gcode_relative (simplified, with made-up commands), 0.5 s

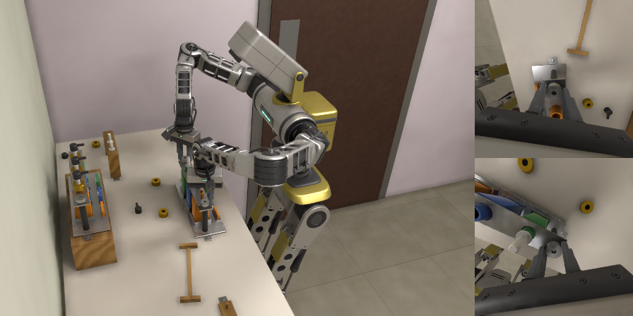R 376 -122 986, 0 0 -100, 66 -75 0, 29. L 375 147 985, 0 0 -100, 96 -29 0, 29. Base. Camera 706 1324 1983, -29 -78 -56, -94 33 3

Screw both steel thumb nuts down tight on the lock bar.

T1 G91 G1 X0.0 Y0.0 Z0.0 A-0.1 B0.1 C-58.4 S18.5
T2 G91 G1 X0.3 Y0.1 Z-0.2 A-0.1 B0.0 C-57.2 S17.6
